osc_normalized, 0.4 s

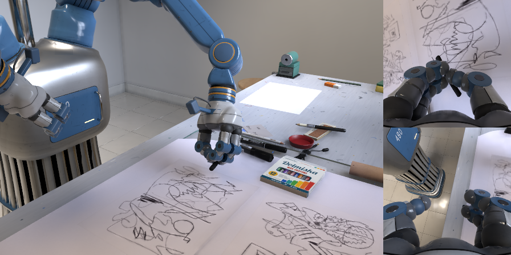R 420 -250 917, -17 60 -78, 98 18 -7, 50, tips 0 -37 108, 15 35 110, -16 35 110. L 670 -23 813, 21 -50 -84, -94 14 -31, 0, tips 0 10 108, 15 -6 111, -16 -9 112. Camera 1008 -589 1169, -53 75 -40, 82 58 0

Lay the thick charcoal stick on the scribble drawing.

[0.000, 0.000, 0.000, 0.000, 0.000, 0.000, 0.13, 0.000, 0.000, 0.000, 0.000, 0.000, 0.000, 0.000, 0.000, 0.000, -0.052, -0.462, -0.024, -0.018, 0.065, 0.358, 1.00, 0.000, 0.000, 0.000, 0.000, 0.000, 0.000, 0.000, 0.000, 0.000]
